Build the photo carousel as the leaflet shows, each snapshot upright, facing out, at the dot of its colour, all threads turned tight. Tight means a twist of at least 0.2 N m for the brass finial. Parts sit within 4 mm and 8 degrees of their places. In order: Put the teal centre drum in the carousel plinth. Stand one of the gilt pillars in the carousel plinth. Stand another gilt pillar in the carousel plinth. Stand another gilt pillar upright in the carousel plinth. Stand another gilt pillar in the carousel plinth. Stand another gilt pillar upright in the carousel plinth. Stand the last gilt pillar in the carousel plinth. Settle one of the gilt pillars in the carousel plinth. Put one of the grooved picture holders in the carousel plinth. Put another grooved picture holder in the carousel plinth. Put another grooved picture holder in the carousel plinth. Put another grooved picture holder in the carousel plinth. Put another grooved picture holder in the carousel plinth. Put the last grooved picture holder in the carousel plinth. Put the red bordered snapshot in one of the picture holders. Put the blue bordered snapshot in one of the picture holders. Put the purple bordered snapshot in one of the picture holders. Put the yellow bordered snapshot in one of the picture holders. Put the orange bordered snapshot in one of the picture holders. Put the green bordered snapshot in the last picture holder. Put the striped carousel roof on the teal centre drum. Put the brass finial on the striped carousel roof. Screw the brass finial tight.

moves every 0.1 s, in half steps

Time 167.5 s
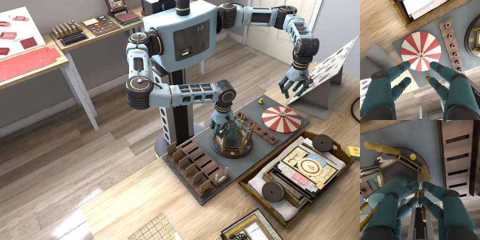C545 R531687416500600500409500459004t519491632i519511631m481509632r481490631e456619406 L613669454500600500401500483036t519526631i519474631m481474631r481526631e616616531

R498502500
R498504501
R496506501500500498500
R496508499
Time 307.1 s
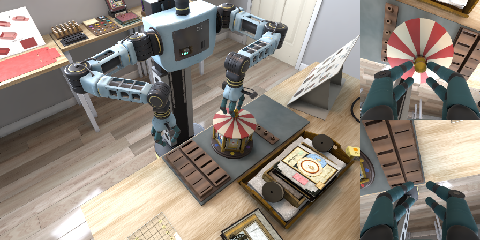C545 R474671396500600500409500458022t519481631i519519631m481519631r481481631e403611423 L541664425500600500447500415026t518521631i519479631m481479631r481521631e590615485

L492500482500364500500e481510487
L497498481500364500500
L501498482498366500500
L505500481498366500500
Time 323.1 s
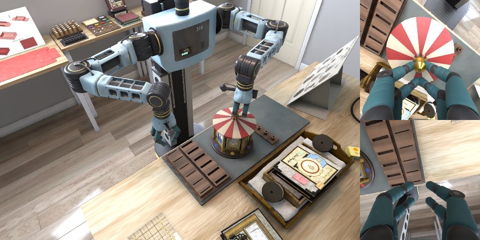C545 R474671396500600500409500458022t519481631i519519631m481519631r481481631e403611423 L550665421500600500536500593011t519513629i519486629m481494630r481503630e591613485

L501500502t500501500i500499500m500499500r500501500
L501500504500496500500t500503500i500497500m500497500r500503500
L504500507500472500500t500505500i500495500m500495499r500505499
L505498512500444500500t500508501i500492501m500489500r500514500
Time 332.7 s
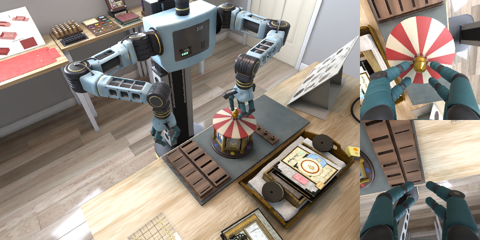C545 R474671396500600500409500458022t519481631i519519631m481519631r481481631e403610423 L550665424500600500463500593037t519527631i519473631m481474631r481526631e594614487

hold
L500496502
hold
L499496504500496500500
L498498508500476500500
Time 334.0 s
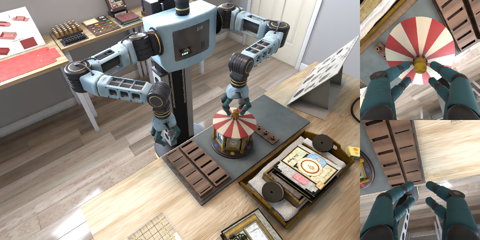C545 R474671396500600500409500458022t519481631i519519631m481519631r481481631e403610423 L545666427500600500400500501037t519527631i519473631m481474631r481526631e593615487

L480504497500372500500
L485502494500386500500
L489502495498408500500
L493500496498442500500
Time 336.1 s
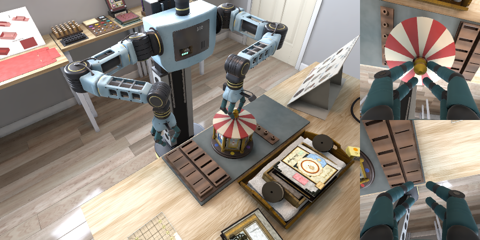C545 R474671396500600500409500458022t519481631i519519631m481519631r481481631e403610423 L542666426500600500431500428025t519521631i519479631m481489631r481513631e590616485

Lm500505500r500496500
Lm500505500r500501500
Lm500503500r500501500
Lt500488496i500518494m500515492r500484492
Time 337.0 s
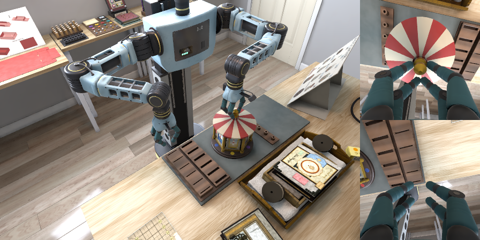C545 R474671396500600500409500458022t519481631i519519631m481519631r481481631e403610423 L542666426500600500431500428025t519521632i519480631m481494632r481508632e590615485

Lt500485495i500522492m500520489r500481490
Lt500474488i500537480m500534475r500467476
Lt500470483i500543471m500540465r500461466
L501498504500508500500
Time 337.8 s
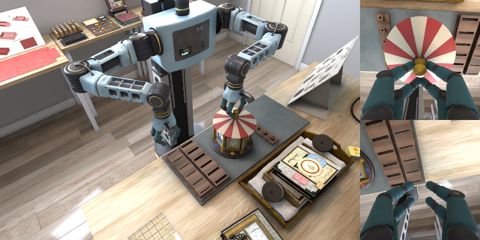C545 R474671396500600500409500458022t519481631i519519631m481519631r481481631e403610423 L542667426500600500421501439017t520516630i519483631m481497630r481506630e591616485

L503498505500520502500
hold
L501498504500504500500
hold
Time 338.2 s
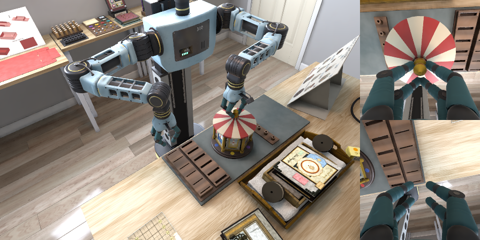C545 R474671396500600500409500458022t519481631i519519631m481519631r481481631e403610423 L542667426500600500416500445017t520516630i519483631m481497630r481506630e591616485

hold
L503500505500514500500
L505500505500526500500
L505500505500526500500
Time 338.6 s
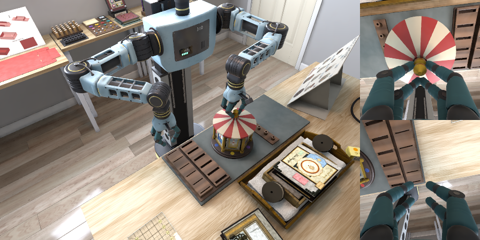C545 R474671396500600500409500458022t519481631i519519631m481519631r481481631e403610423 L543667426500600500412500452017t520516630i519483631m481497630r481506630e591616486

hold
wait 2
Lt499478490i501534481m500532477r500469478
Lt499492497i500513495m500512494r500488494
Lt500501500i500499500m500499500r500501500
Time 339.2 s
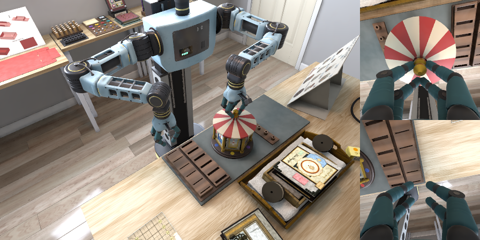C545 R474671396500600500409500458022t519481631i519519631m481519631r481481631e403610423 L543667427500600500410501456018t521517630i519483631m481496631r481507631e592616486

Lt500503500i500497500m500497500r500503500
Lt500504500i500495500m500495500r500505500
Lt499514500i500486500m500478500r500519500
Lt498515500
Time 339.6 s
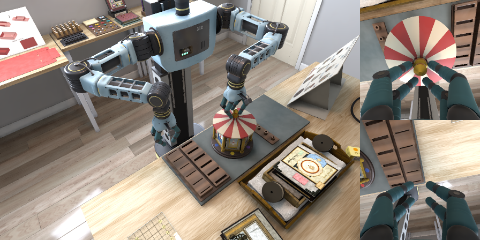C545 R474671396500600500409500458022t519481631i519519631m481519631r481481631e403610423 L543667427500600500410500456036t520526630i519474631m481485631r481517631e592616486

Lt498508501i500494500r500515500
Lt499499501
Li500502500
L501496502
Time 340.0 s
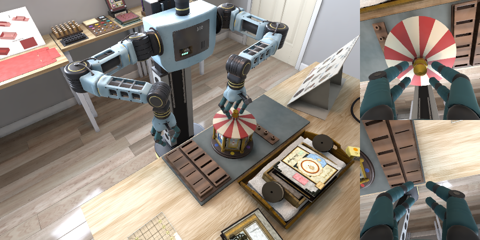C545 R474671396500600500409500458022t519481631i519519631m481519631r481481631e403610423 L543667427500600500410500456042t519529631i519471631m481473631r481527631e592616486

L501478502m500499500r500501500
L501454504t500499500
L505428505
L510416511
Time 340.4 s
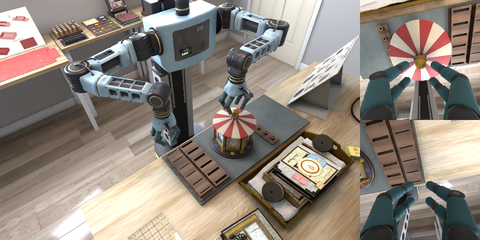C545 R474671396500600500409500458022t519481631i519519631m481519631r481481631e403610423 L543661427500600500410500456041t519528631i519471631m481472631r481528631e592613486

L529428524
L550450540
L576474557
L596492570
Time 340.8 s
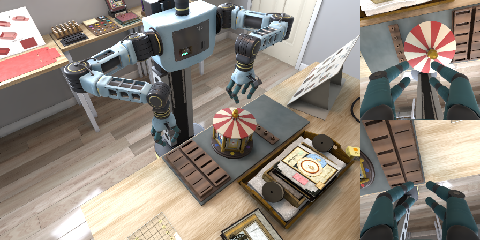C545 R474671396500600500409500458022t519481631i519519631m481519631r481481631e403610423 L552651433500600500410500456040t519528631i519471631m481472631r481528631e597609491

L606502579
L611506582
L611506584
L613506584
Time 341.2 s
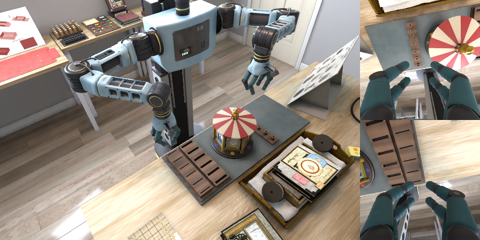C545 R474671396500600500409500458022t519481631i519519631m481519631r481481631e403611423 L571652446500600499410500456040t519528631i519471631m481472631r481528631e609611508

L613506584502500500500
L613506582
L606504579
L595506572
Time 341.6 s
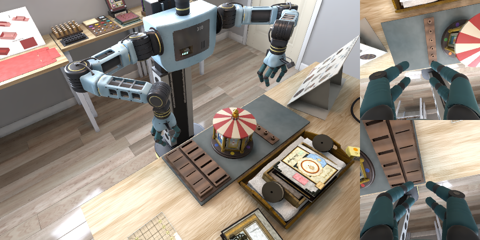C545 R474671396500600500409500458022t519481631i519519631m481519631r481481631e403611423 L589652460500600499410499456040t519528631i519471631m481472631r481528631e616612528

L573514556
L548520537
L524516520
hold
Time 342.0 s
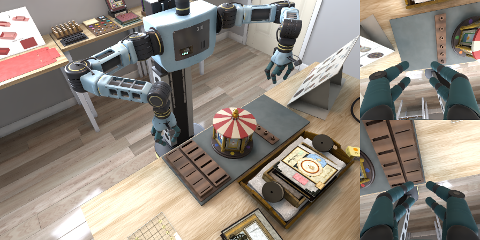C545 R474671396500600500409500458022t519481631i519519631m481519631r481481631e403611423 L598655466500600500410500456040t519528631i519471631m481472631r481528631e616613539

L501502504
L500500502
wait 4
L498500500
hold
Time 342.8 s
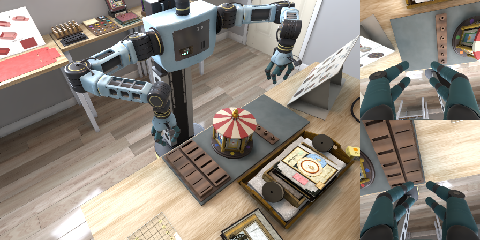C545 R474671396500600500409500458022t519481631i519519631m481519631r481481631e403610423 L598655466500600500410500456040t519528631i519471631m481472631r481528631e616613539

hold
hold
hold
hold
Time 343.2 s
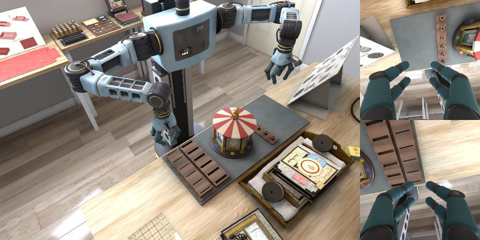C545 R474671396500600500409500458022t519481631i519519631m481519631r481481631e403610423 L598655466500600500410500456040t519528631i519471631m481472631r481528631e616613539

hold
hold
hold
hold
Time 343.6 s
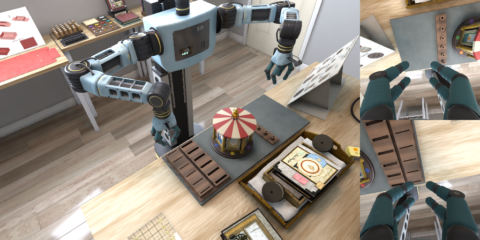C545 R474671396500600500409500458022t519481631i519519631m481519631r481481631e403610423 L598655466500600500410500456040t519528631i519471631m481472631r481528631e616613539

done
